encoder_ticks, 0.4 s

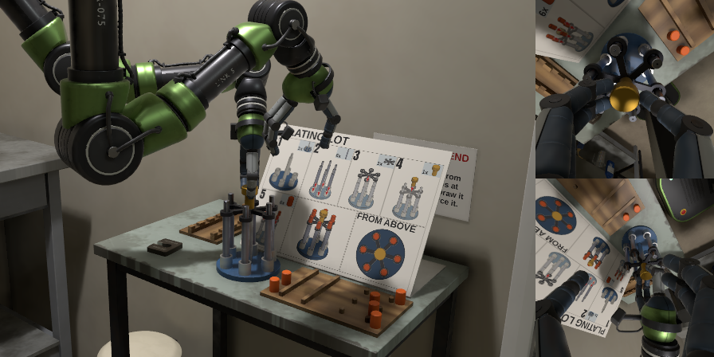R joints 19 -9 134 2 -82 -160, 444 -303 1139, 15 22 -96, -85 53 -1, 85, tips 0 -51 146, 12 51 147, -12 51 146. L joints -39 28 67 38 -100 86, 472 -168 1020, 3 3 -100, -75 -67 -4, 29, tips 0 25 145, 12 -21 146, -12 -22 146. Torso joints 822. Camera -467 -916 1389, 77 58 -28, 61 -80 3
2260,1951,3572,2076,1110,224,85,0,-51,146,12,51,147,-12,51,146,1610,2372,2811,2478,907,3023,29,0,25,145,12,-21,146,-12,-22,146,822

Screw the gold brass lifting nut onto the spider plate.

2261,1951,3571,2077,1111,224,85,0,-52,146,12,52,147,-12,51,146,1579,2257,2986,2283,1266,3715,27,0,23,144,12,-19,145,-12,-20,146,822
